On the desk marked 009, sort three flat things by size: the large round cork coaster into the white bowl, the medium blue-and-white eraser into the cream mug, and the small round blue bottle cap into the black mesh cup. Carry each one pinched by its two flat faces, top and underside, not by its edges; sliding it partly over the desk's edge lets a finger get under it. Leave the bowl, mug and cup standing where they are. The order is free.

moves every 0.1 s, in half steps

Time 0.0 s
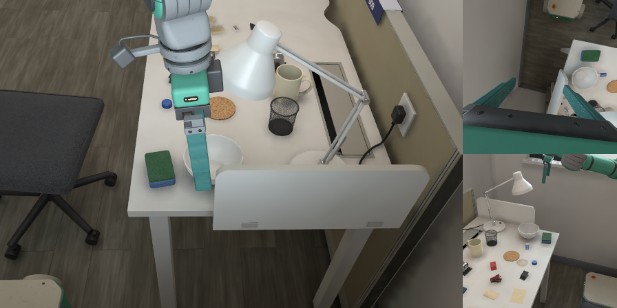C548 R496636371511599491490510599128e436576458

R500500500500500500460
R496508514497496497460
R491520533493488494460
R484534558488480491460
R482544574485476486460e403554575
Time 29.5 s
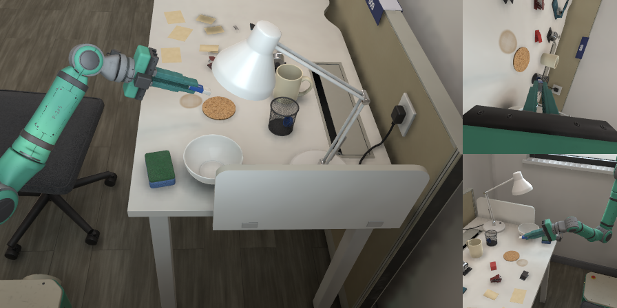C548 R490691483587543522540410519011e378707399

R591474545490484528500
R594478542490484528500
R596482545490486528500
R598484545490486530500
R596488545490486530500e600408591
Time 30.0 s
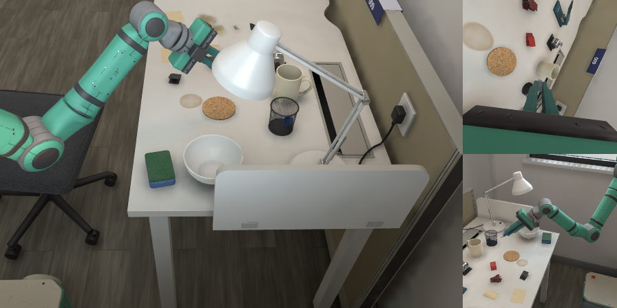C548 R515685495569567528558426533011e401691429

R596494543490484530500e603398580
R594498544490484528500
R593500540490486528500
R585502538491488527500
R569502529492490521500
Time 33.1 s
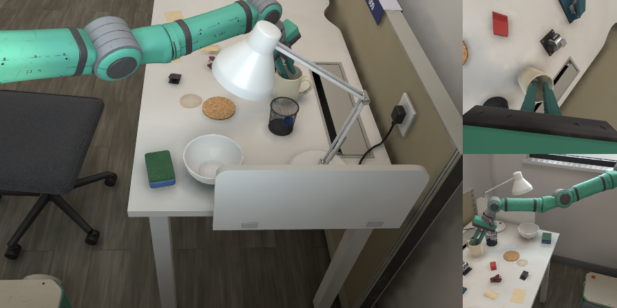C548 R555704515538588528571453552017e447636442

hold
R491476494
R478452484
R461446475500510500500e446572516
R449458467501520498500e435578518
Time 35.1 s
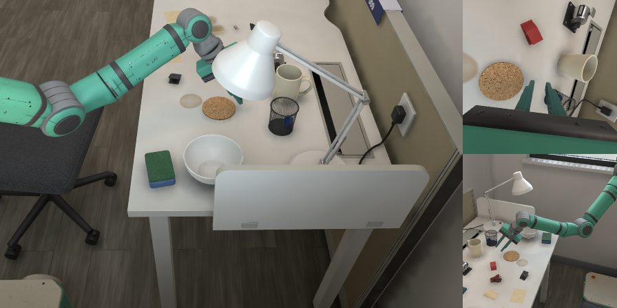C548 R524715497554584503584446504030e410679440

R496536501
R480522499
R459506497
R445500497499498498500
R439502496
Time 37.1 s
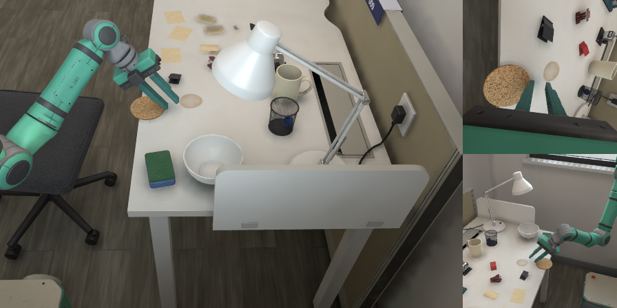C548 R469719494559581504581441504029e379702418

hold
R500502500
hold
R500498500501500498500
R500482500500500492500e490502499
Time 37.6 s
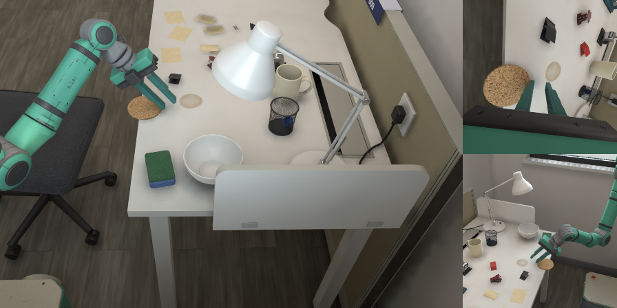C548 R468719494559581504581441504029e379702417

R494466500500500484500
R471470498501500473500
R451486497503502468500
R437494495502500463500
R433496496502500463500
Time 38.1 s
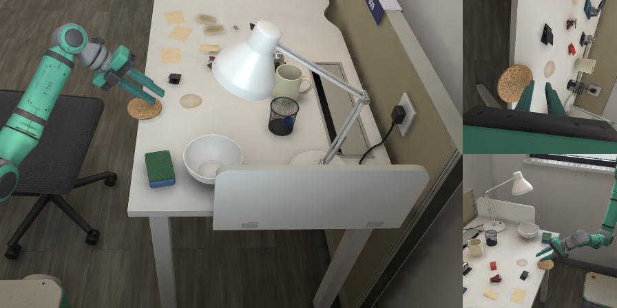C548 R459714494576564504564424503030e372706408

R431496496502500463500
R431496496502500463500
R433496494502500463500
R437498495502500463500
R449508497501502465500
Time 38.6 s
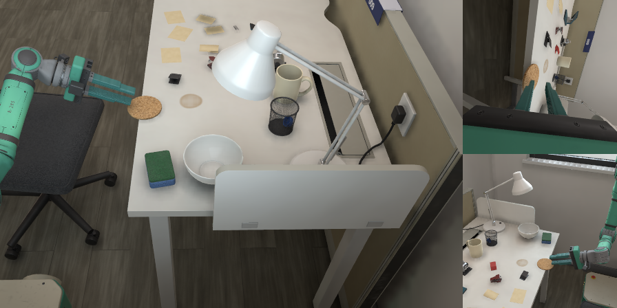C548 R441713493593535505535406502030e367709395

R463520498501502467500
R478530498503500468500
R490534499502500469500
R502536501501500473500
R512532501500500475500
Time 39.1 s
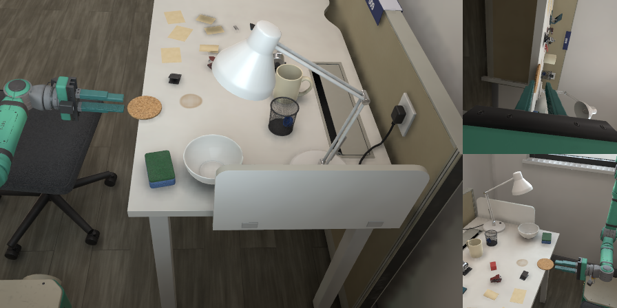C548 R435720492600507505507400500030e366709392

R527520501
R541508503501500496500
R545500502
R539500500
R523500500
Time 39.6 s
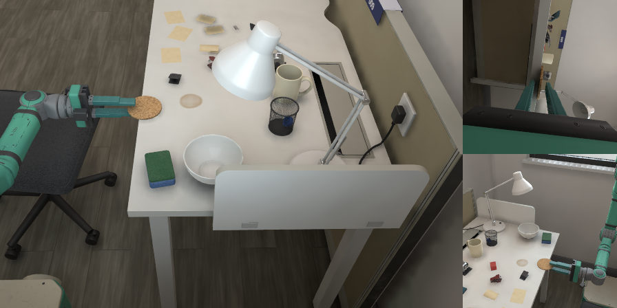C548 R444723493600500505500400500030e367709394

R508500500
hold
hold
R500500500500498500470
hold
hold
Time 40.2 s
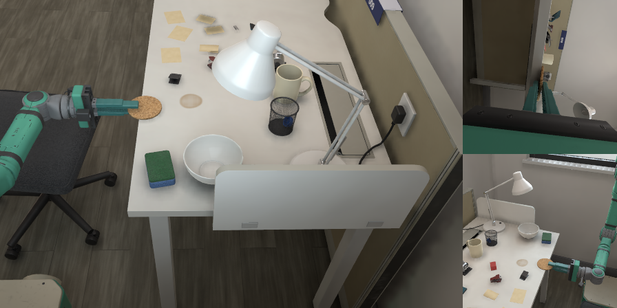C548 R446723493600500506500400500005e367709393

hold
hold
hold
R498478499
R499456496
R511442482498498506500
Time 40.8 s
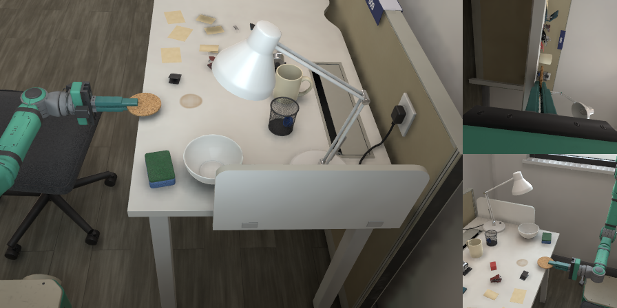C548 R445718493600501506501400500005e367709392

R527440468497496512500
R543442449495492517500
R552446439495490519500
R557448435494490521500
R557448435494490523500
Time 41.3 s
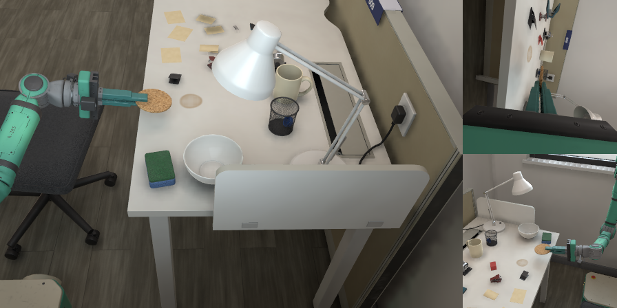C548 R456704479598518512517402505005e368710378

R558452433496490524500e509500461
R558458431496490524500
R560464431493490525500
R561470427493490525500
R562476426493490525500
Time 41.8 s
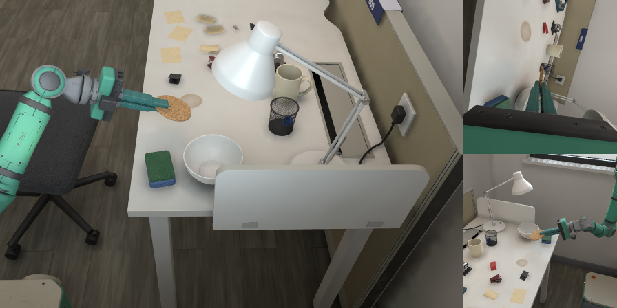C548 R472693461589540520538409513005e369710371

R562482424495490528500
R562488424495488528500
R560492423493488527500
R557496426493488527500
R553500434493488525500
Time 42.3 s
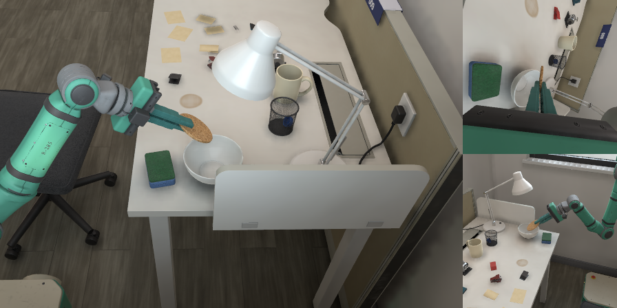C548 R488690440574562526558422523005e375710382

R544502446495492519500
R529502460496496514500
R516502479498498508500
hold
hold
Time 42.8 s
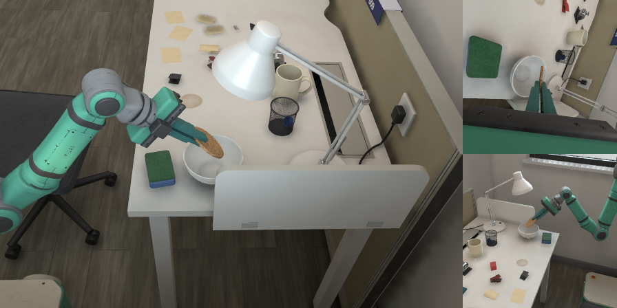C548 R495690432565571528565429528005e382708392

hold
R505520503
R513542506
R517556507
R517558507
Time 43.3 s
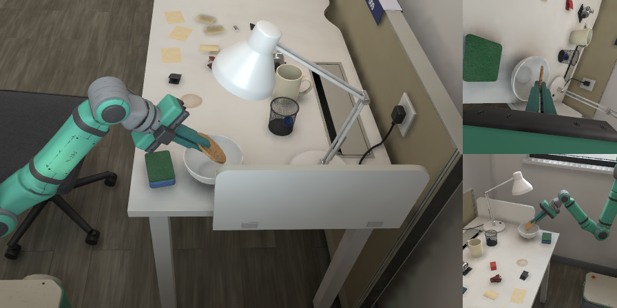C548 R497698433565571527565429528005e380709388

R515550504
R514540504
R508522502
R502508501
hold
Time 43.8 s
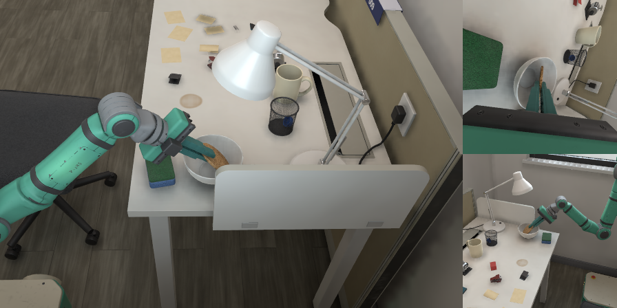C548 R500706433565571527565429528005e378709384

hold
R500500500500500500518
hold
hold
hold
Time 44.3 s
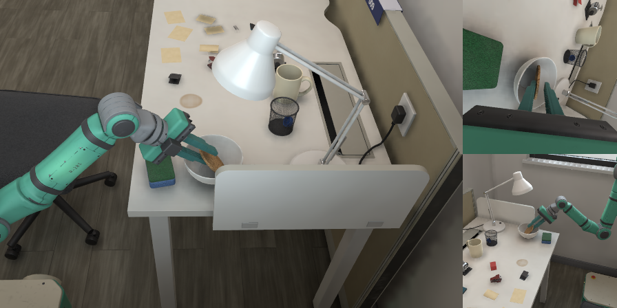C548 R500706433565570527565429528023e378709384

hold
hold
R489486495
R476472489
R464460486
R461458483
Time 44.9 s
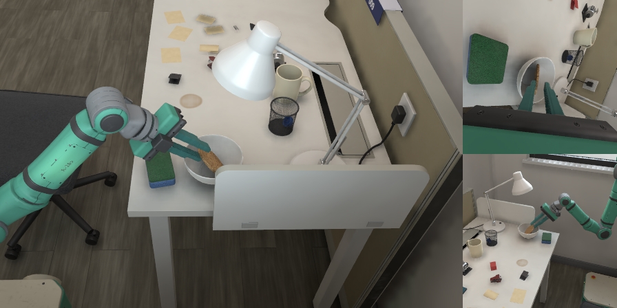C548 R494700431566570527565429528023e377710383

R467462485
R476474489
R487486494
hold
hold
hold
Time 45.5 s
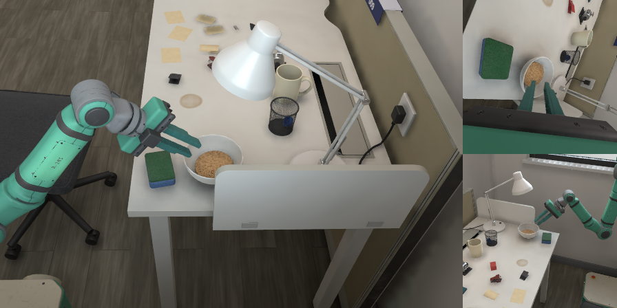C548 R490695429565570528565429528023e376710382

R500484500500500500540
R500468500500500500540
R500456500500500500540
R500452500499500502540e529490555
R500458500499500502540e525490552
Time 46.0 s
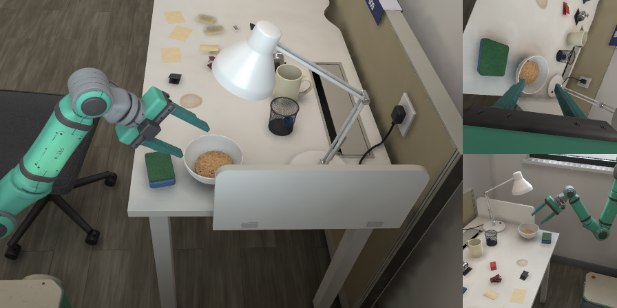C548 R490687429565571528565429527096e381709390

R499470502500500500532
R500484500
hold
hold
hold
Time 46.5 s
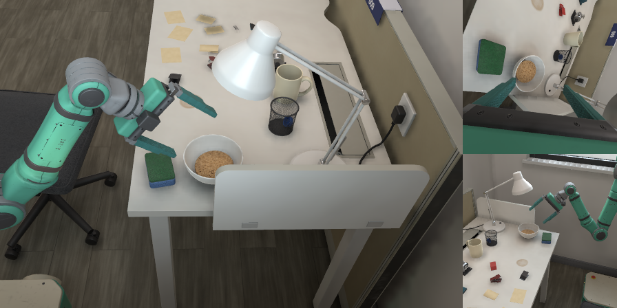C548 R489683429565571528565429527128e383708394

hold
hold
hold
hold
hold
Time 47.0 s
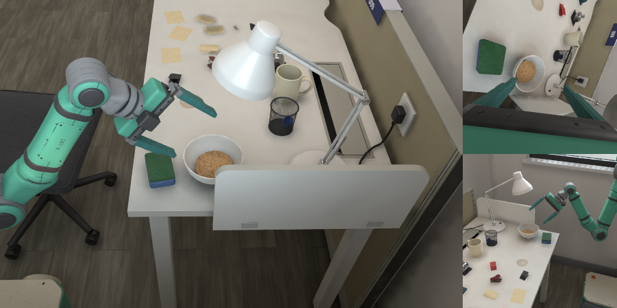C548 R489683429565571528565429527128e383708394

done
